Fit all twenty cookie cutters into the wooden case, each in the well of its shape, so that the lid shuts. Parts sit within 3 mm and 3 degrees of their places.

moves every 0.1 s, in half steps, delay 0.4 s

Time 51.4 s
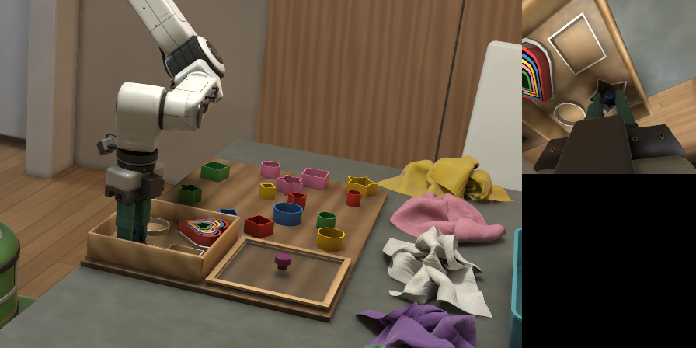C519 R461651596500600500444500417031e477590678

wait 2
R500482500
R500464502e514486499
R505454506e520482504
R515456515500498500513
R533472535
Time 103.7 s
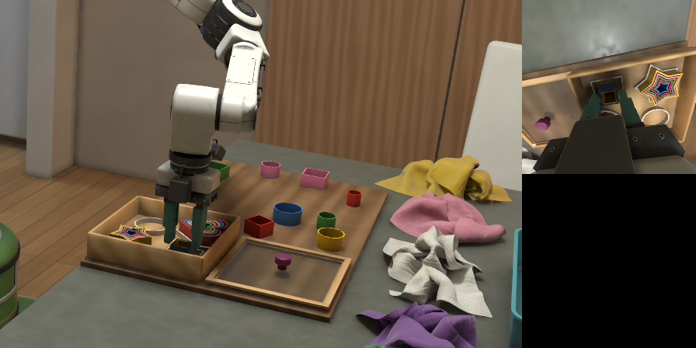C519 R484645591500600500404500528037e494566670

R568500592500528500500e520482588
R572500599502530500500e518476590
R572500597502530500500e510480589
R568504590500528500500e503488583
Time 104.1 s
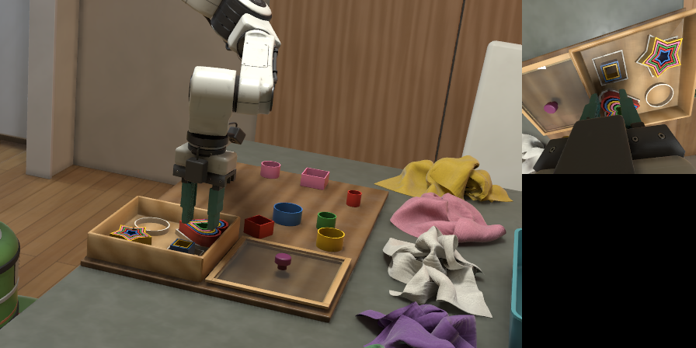C519 R493642603500600500408500540045e498564683

R561508584500526500500e500488570
R545514562500518500500e498494548
R529518539500512500500
R513516517
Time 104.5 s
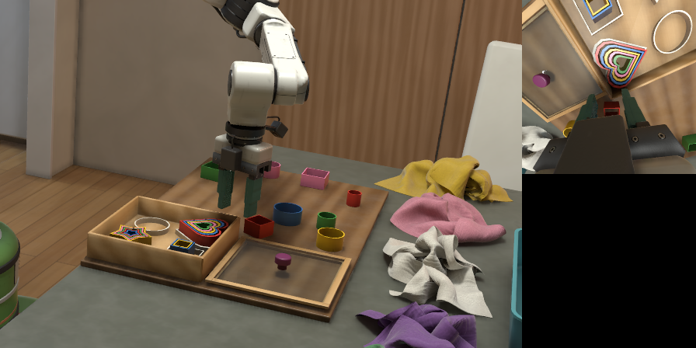C519 R509642623500600500419500559046e501560702

R504510504
hold
hold
hold
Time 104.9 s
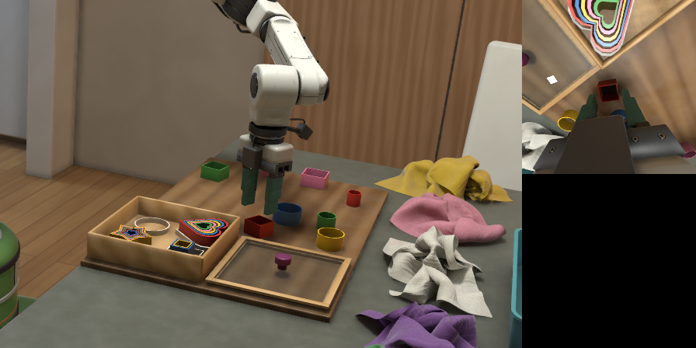C519 R515645633500600500426500567046e500560710

R502510500
R502524500
R502534500
R500536498500500500490
R500524500
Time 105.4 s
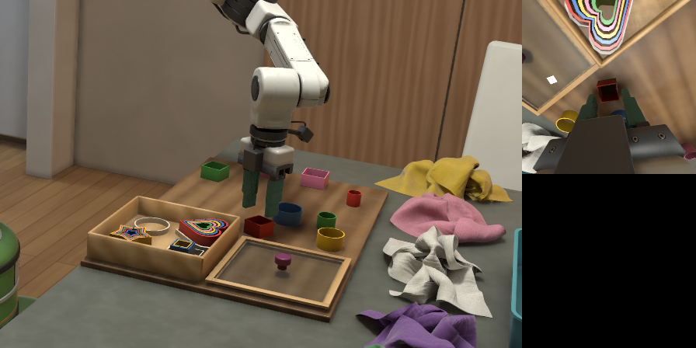C519 R516646633500600500426500567046e500561709

R500510500
R500502500
hold
hold
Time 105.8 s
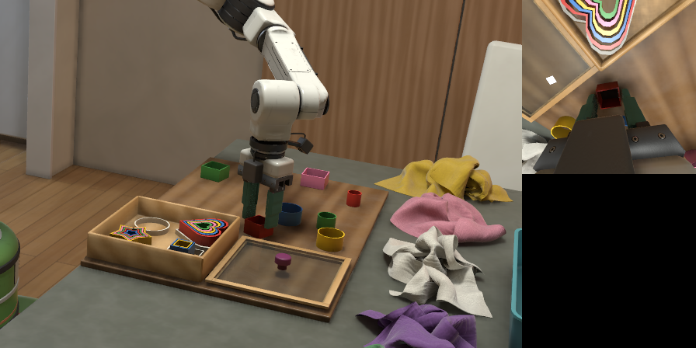C519 R516653633500600500426500567046e498564708

hold
R500500500500500500497
hold
hold
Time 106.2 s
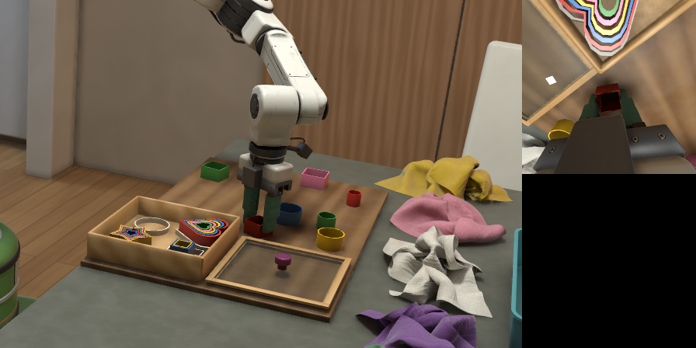C519 R516654633500600500426500567039e498564707

R500482500
R500462500
R500438500e515464511
R498428498e517456510
R489442487500496500500
R476468472500492500500
R460486448500486500500
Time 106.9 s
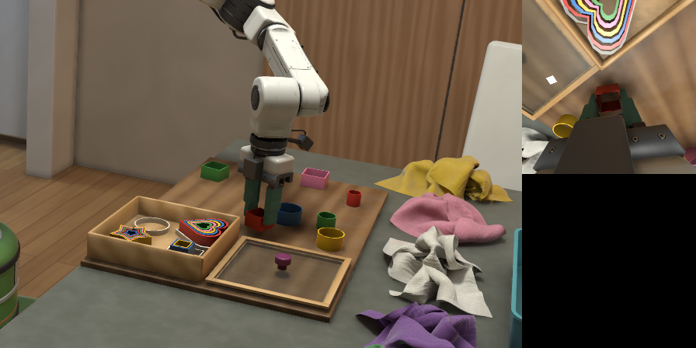C519 R516647633500600500426500567039e500560709

R448496429500478500500
R437500418502474500500
R431500412500472500500e495514417
R430500410500472500500e492512413
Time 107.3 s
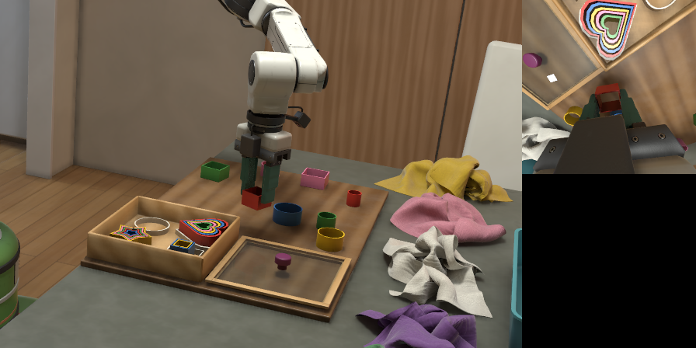C519 R511638627500600500422500562039e502557706

R431500412500472500500e486514412
R435500416500474500500e481514416
R442500425498478500500e481510424
R457500444498484500500
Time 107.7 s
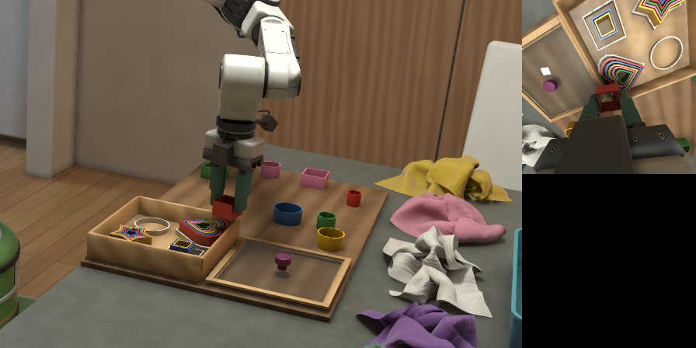C519 R497638608500600501411500545039e500560688

R473502466500490500500
R489506485500494500500
R496510496
R500510500
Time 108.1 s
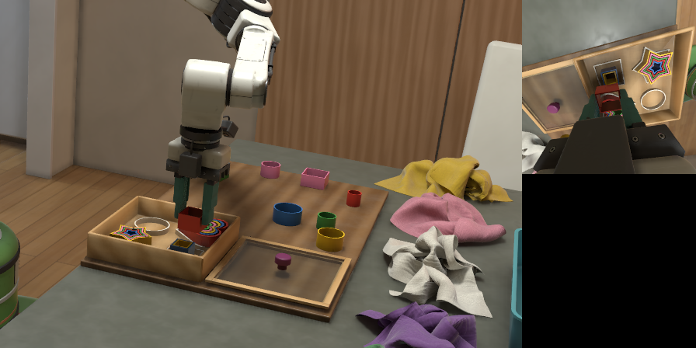C519 R485638592500600500404500530039e496563672

R500508500
R500504500
R500502500
hold
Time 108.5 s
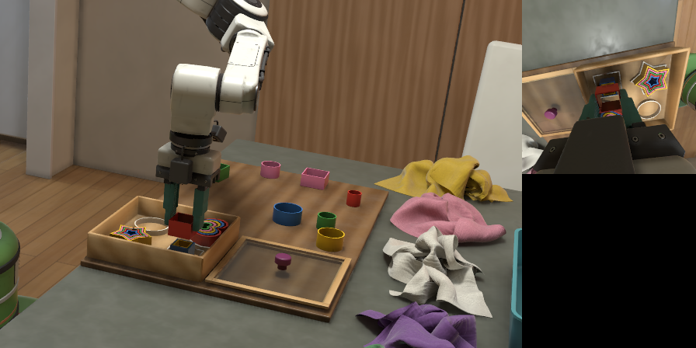C519 R483640590500600500404500527039e495564670

hold
hold
hold
hold
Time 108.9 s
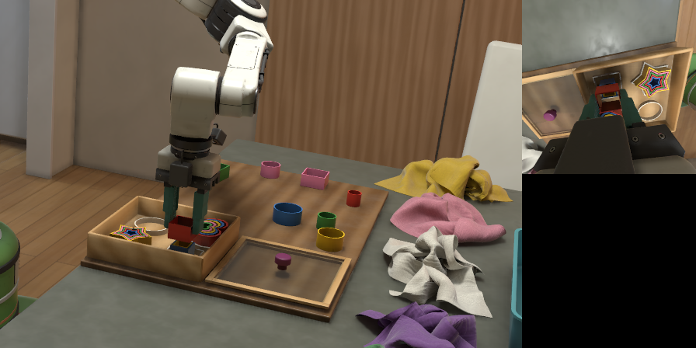C519 R483641590500600500404500527039e495564670

R500506500
R502516502
R500522502
R500524500
R500530498
R500534500
R500528502
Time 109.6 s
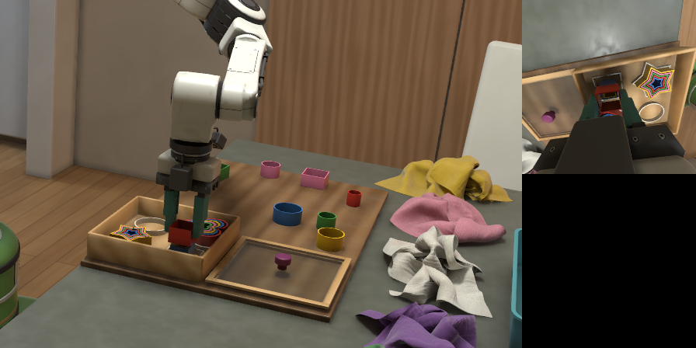C519 R484644590500600500404500527039e494566670

R500518500500498500505
R500508500
hold
hold
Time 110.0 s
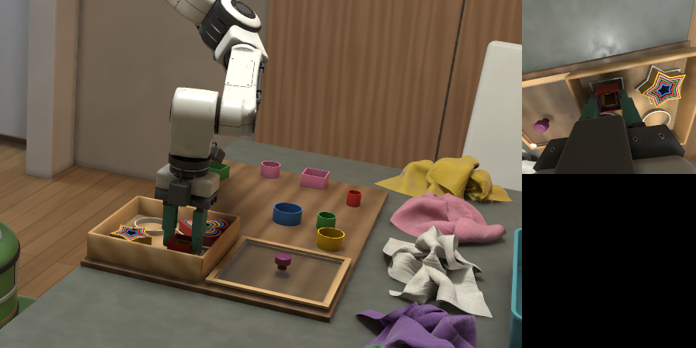C519 R484651590500600501404500527039e492569669

hold
hold
hold
hold
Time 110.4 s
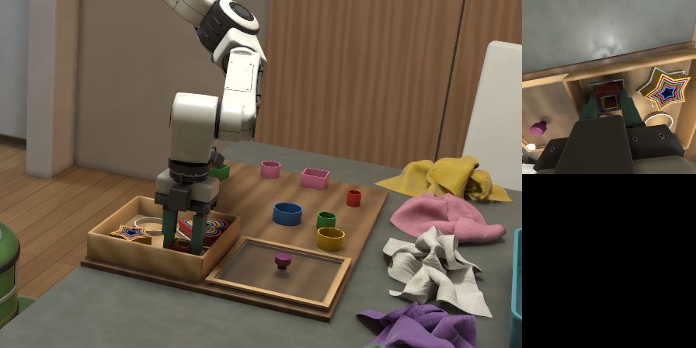C519 R484652590500600501404500526044e492569669

R500482500
R500464502
R501452508e519474512
R500452520500502500509
R502470548500504500500
R505490581500504500500
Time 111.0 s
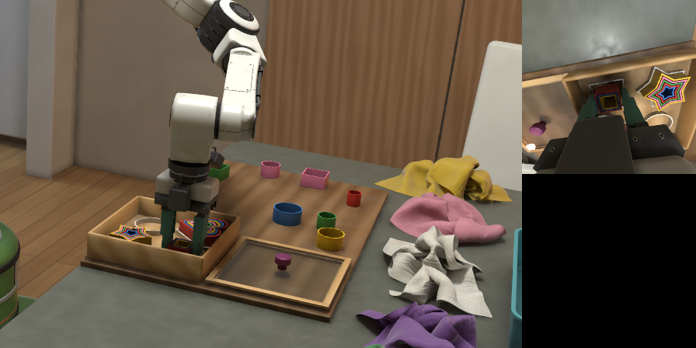C519 R484649590500600501404500526044e493568670

R507500609500504500500e519498608
R507500627500506500500
R508500635500506500500
R508500635502506500500
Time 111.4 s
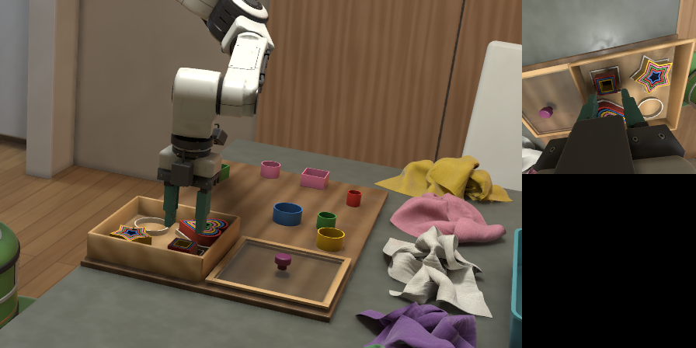C519 R484642598500600500404500528049e497565681

R508500635502508500500e489476630
R508500635502508502500e481470629
R510500637500506502500e471464630
R508500635500506500500
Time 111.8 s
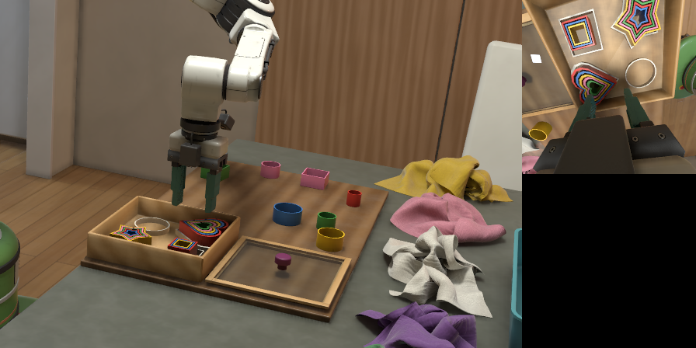C519 R486642625501600499405501532053e498564709

R508500635502506500500
R508500635502506500500
R508500635500506500500
R508500633500506500500
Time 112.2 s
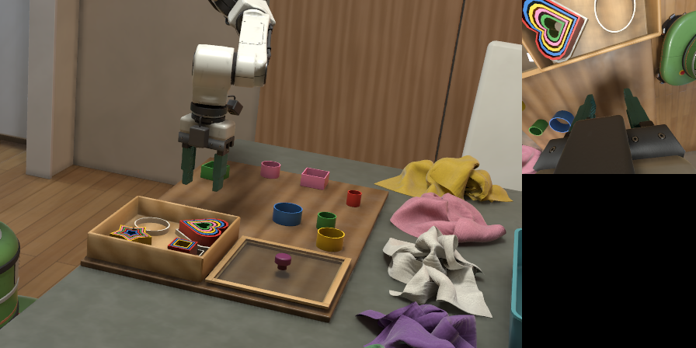C519 R488642655500600499407501537053e492556737

R509504625500506500500
R506510613502506500500
R505514585
R503518552500502500500
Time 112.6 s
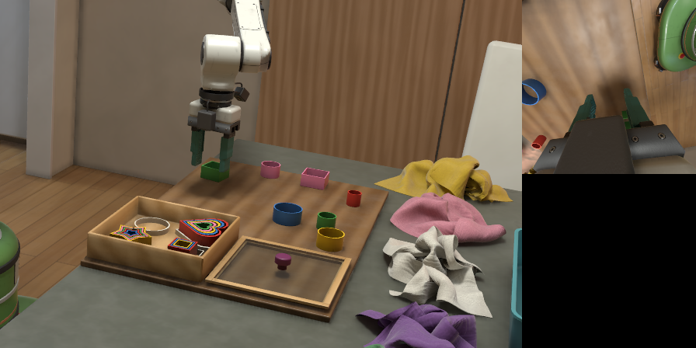C519 R489642684501600499409501541053e478546761

R502516522
R501510506
hold
hold
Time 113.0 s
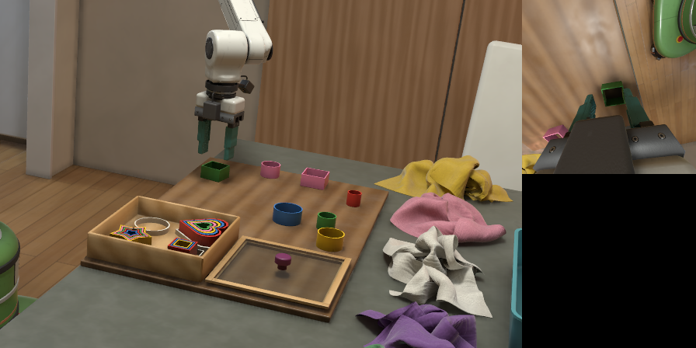C519 R491644705501600500410501544053e467540771

hold
R500510500
R500522500502500502500
R500534500
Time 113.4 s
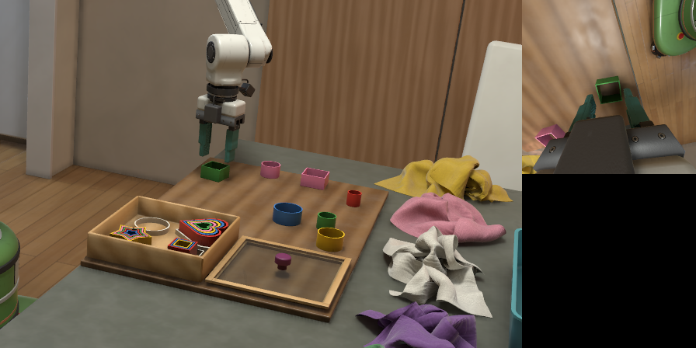C519 R491646707501600500410501544053e467540771

R500536500500500500490
R498524500
R500510500
hold
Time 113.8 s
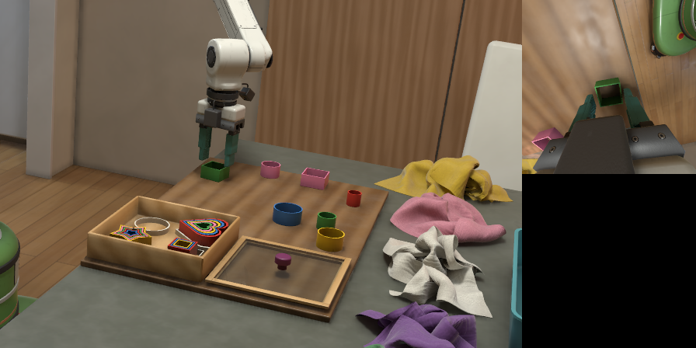C519 R491651707499600501410499544053e468543770

hold
hold
hold
R498500500500500500497
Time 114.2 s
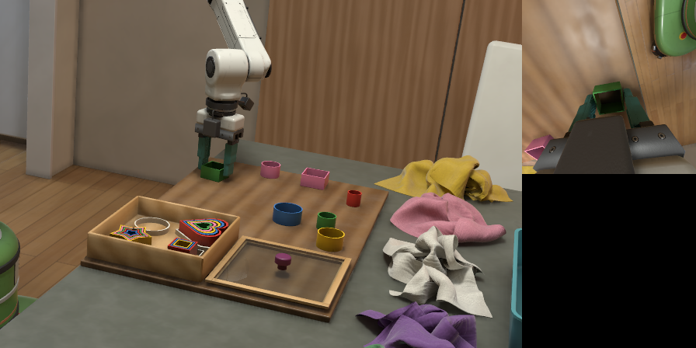C519 R491654707500600500410500544046e467546769

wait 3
R500482500
R500462500
R500438496
R499426486e499462510
R498442458500498500500e504500496
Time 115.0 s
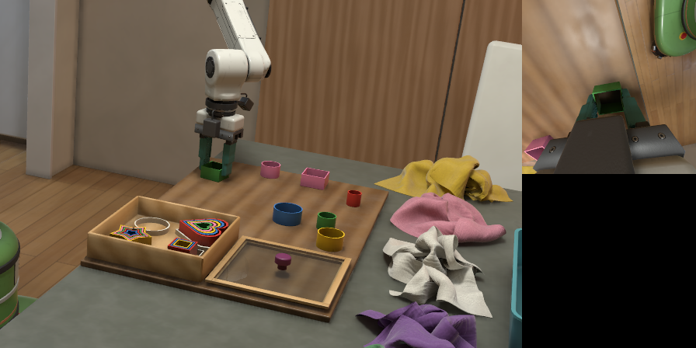C519 R490654707500600500410500544046e467545769

R494468427500496500500e529530470
R493488395500496500500
R493496373500494500500
R492500363500494500500
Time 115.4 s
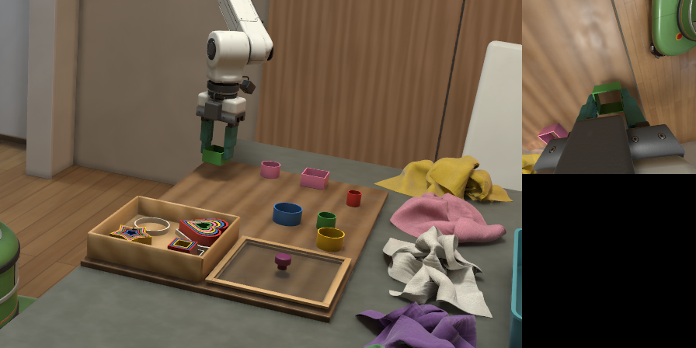C519 R490641705500600500410500544046e467540771

R490502363500494500500
R490500363500494500500
R492500363500494500500
R492500363500494500500
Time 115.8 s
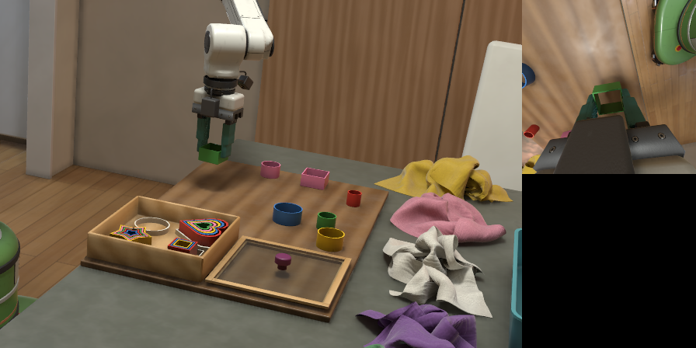C519 R489638681500600500409500541046e482551754

R490500363500492500500e538532367
R490500363498492500500e528524364
R492500363498494498500e518518365
R492500363500494498500e508514364
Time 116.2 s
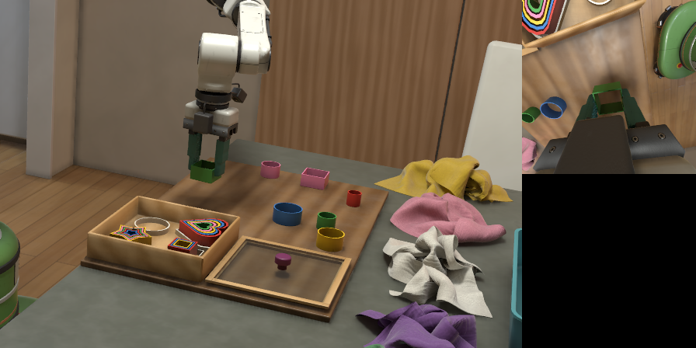C519 R487638651500600501407499536046e494561727

R492498363500494500500e498508365
R491498371498494500500e491502375
R494500383e486496388
R498500413498496498500
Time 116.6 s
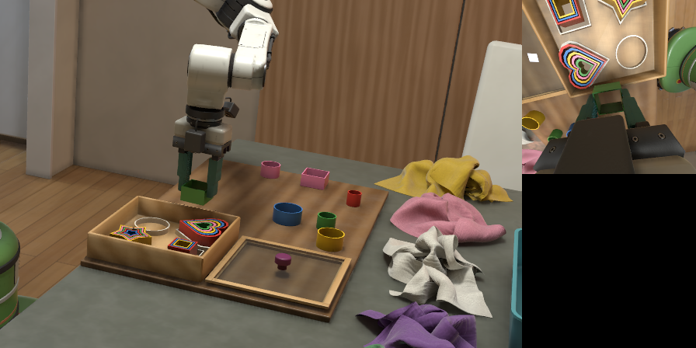C519 R485638621500600501405500531046e498566697

R499500448
R502506476
R503510492498500500500
R502510500
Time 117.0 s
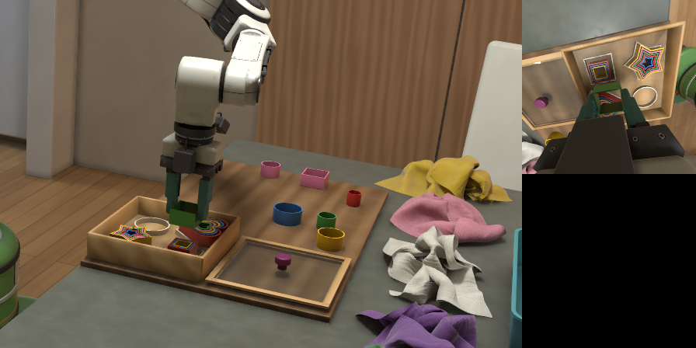C519 R483639595499600501404499528046e495566673

R502508502
hold
R500502500
hold
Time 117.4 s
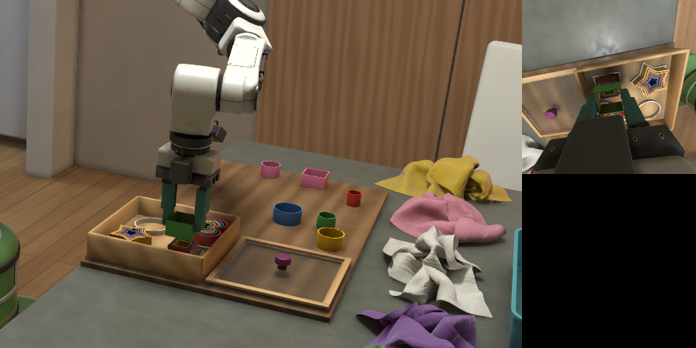C519 R483640590500600500404500527046e494566670

hold
hold
hold
hold
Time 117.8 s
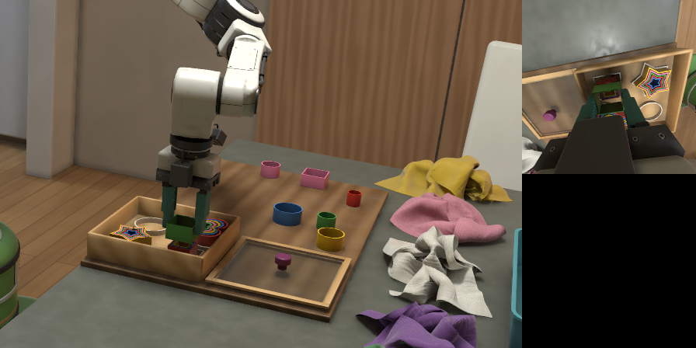C519 R483641590500600500404500527046e494567670

R500506502
R500514502
R500522500
R500526500
R500530500
R500532500
R498528500
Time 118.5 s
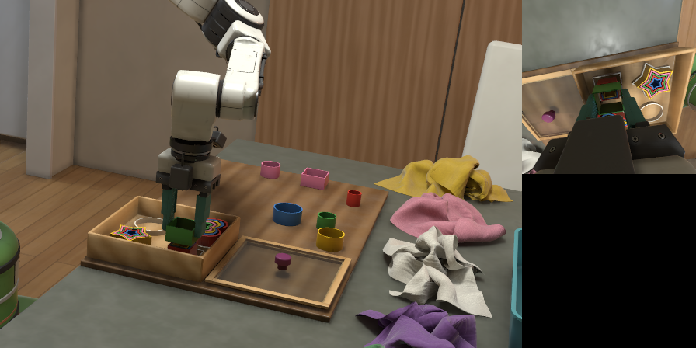C519 R484643590500600500404500527046e493568670

R500518500500500500505
hold
hold
hold
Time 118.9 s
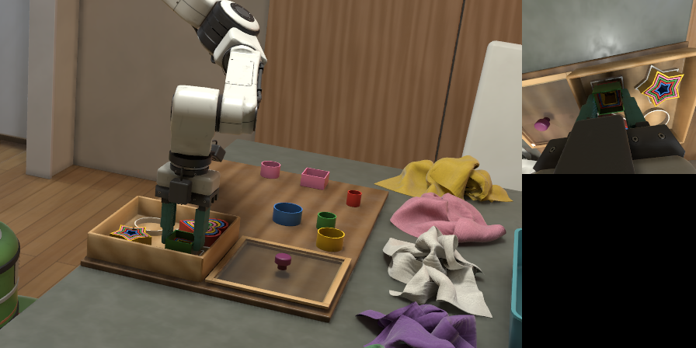C519 R483650590500600500404500527046e491571670

hold
hold
hold
hold
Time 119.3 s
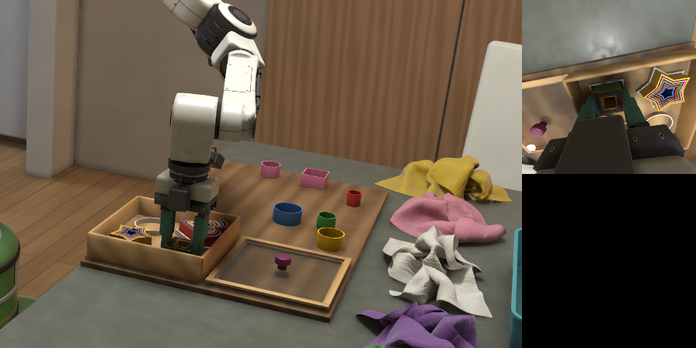C519 R483651590500600500404500527049e491571670

R500482500
R500464502e514480503
R503454506
R509454517500500500509
R520470542
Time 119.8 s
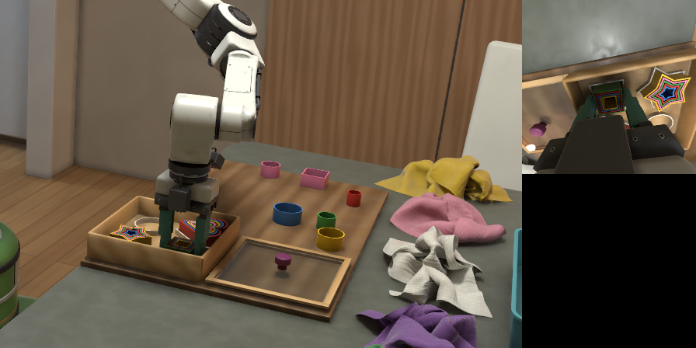C519 R484650590500600500404500527051e491571670

R534488567
R546498592e518496592
R553500607e517490606
R556500613e508490611
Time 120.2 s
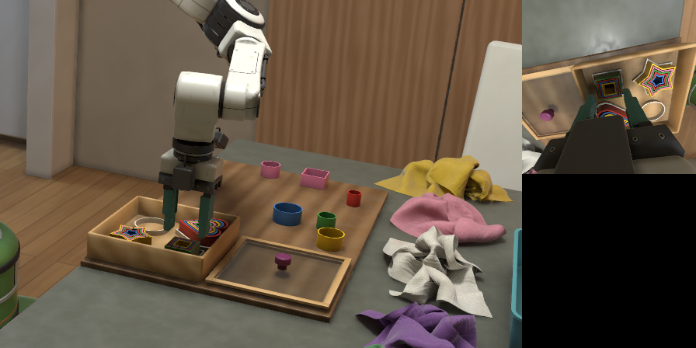C519 R486642595500600500404500527051e495567675

R556500613e500490610
R559500612e495488606
R559500612e489486601
R558500614e485482599
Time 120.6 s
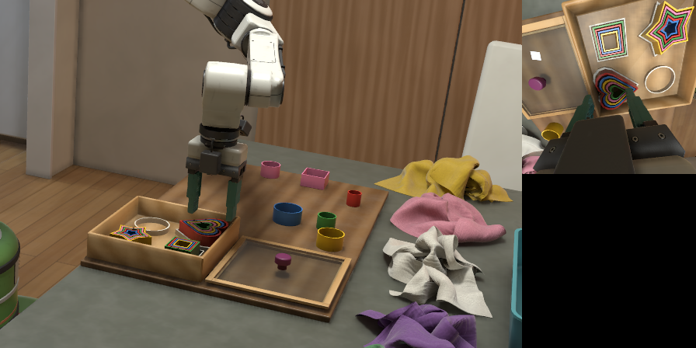C519 R497642616500600500404500527060e498566697

R556498613e480480595
R556500613e476480588
R558498614e473480580
R556500613e471482574
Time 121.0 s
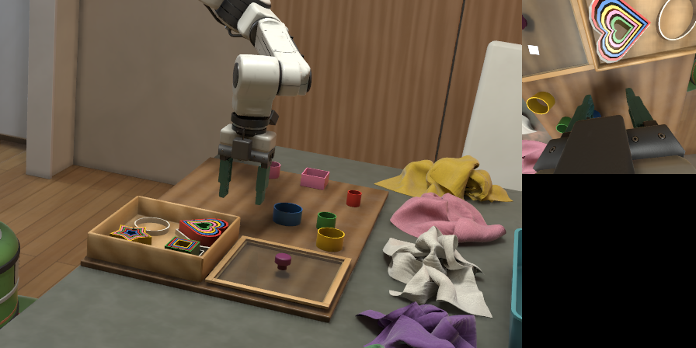C519 R510642641500600500404500527060e496563720

R559498612e470482566
R559500612e471484558
R558500614e471484552
R556500613500498498500e474484546
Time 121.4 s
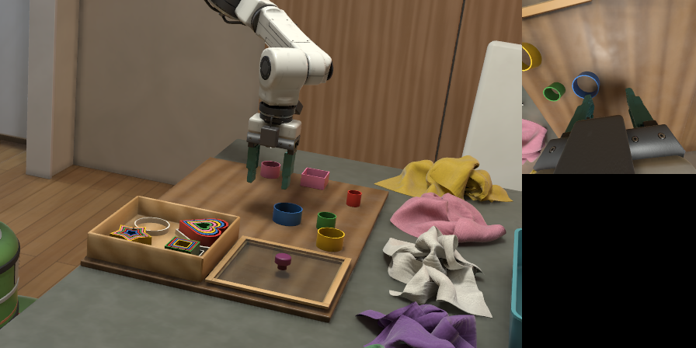C519 R522642666500600500404500527060e490559738

R557498611
R553504605
R550510595500500500500
R536516569
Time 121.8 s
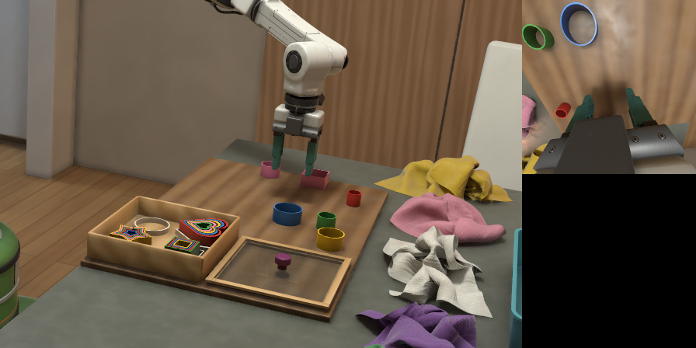C519 R535642690500600500403500526060e484555749

R520516544
R508514519
R504510504
hold
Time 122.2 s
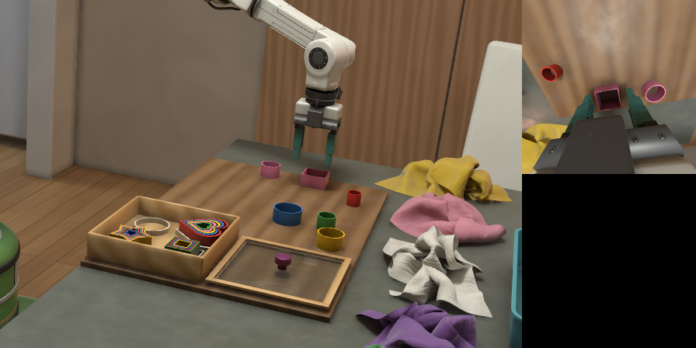C519 R545644710500600500403500526060e480556753

hold
hold
R500500500
R500502500
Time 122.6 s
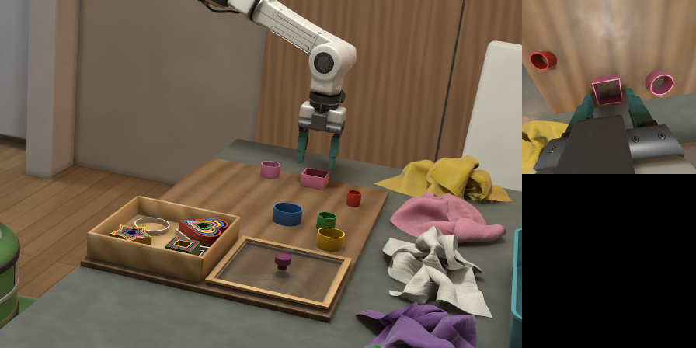C519 R546646713500600500403500526060e480557753

R500510500
R502522500e505506490
R502532500
R500536500500500500490
R498526500
R500510500
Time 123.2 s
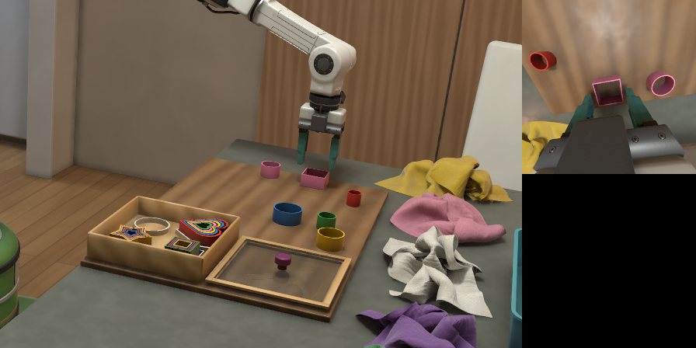C519 R546648713500600500403500526060e481558752

R500502500
hold
hold
hold
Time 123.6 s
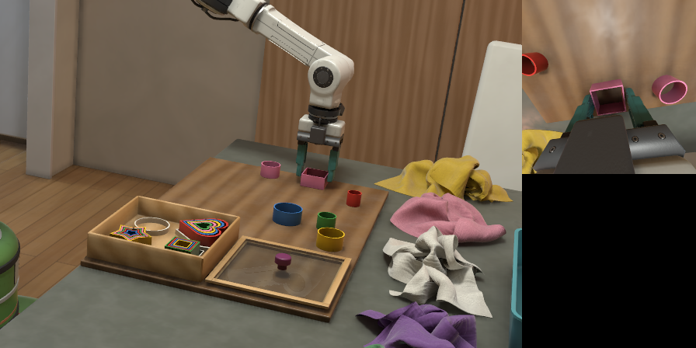C519 R546654713500600500403500526060e481561750

R500500500500500500497
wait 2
R500482500
R498462498
R498438496
R495428490e502458522
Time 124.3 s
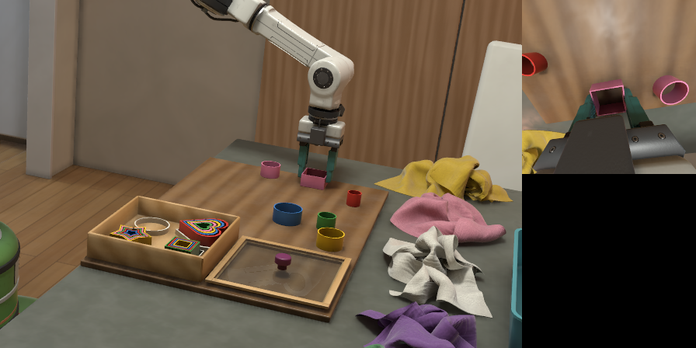C519 R546654713500600500403500526053e481561749

R483442466e505466514
R467466439e508484501
R454486412e513498487
R447496395e520504474
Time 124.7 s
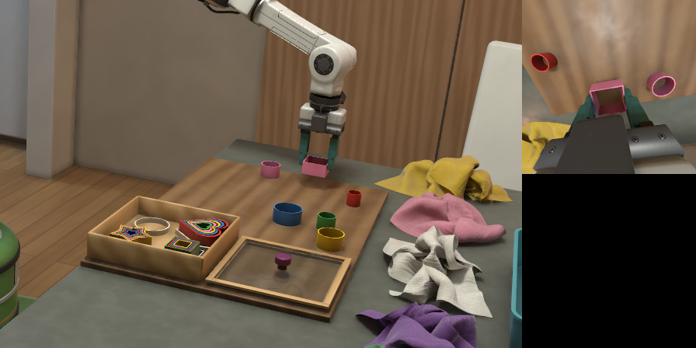C519 R546642712500600500403500526053e481554753

R442500386e525510464
R440500384e528514456
R440500384e531516446
R442500384e531516441
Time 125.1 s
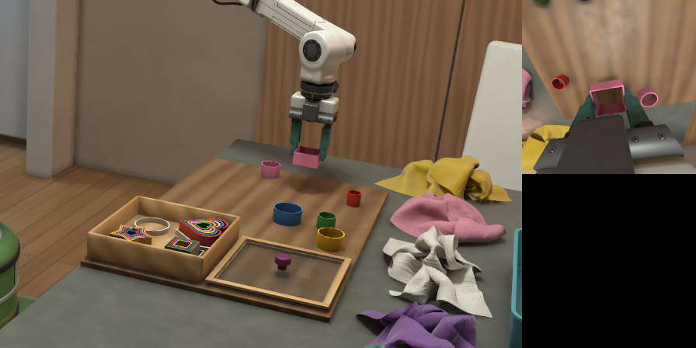C519 R537638694500600500403500526053e483553751

R442498384e532518433
R442500384e531520426
R442500386e529518418
R442500386e528516412
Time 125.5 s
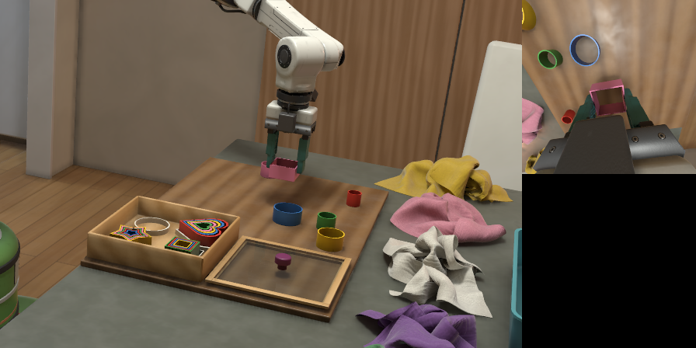C519 R524638669500600500403500526053e490556740

R440498384
R440498384
R442500384
R442500386e508512390
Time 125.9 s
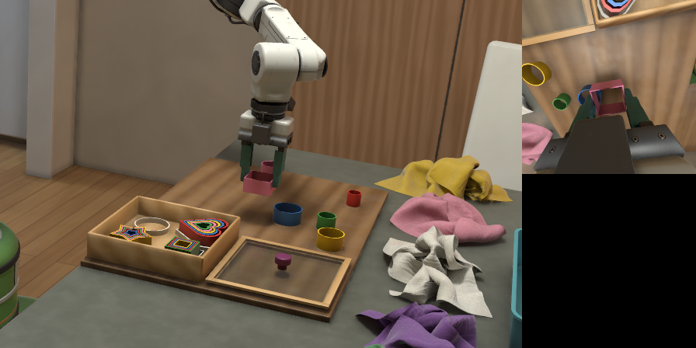C519 R511638644500600500403500526053e496560723

R440500386e502506388
R442500386498502500500
R445498393
R450498403
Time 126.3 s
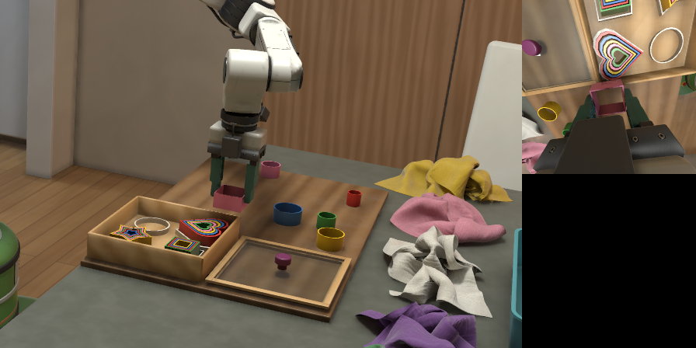C519 R499638619500600500403500526053e499563700

R464500429500500500500
R478502456
R492506481
R497510494e499500494
